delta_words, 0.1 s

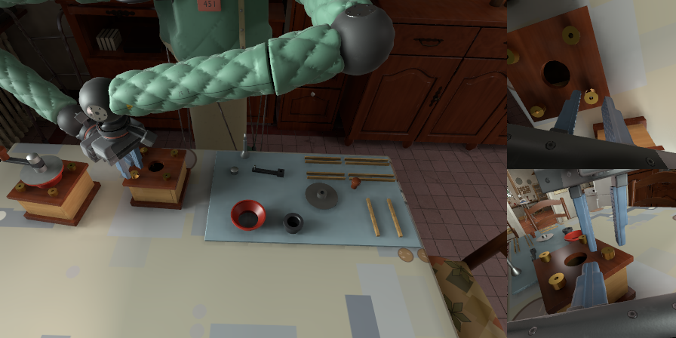R -307 605 553, 82 19 -53, -54 0 -84, 0. L -286 584 506, 0 100 1, -54 0 -84, 30. Base. Camera 716, 2 75 66, 100 -3 0

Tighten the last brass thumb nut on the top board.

R left 2 down 10 tipaway 1 tipleft 2 open 1 L down 8 ccw 2 B500500500
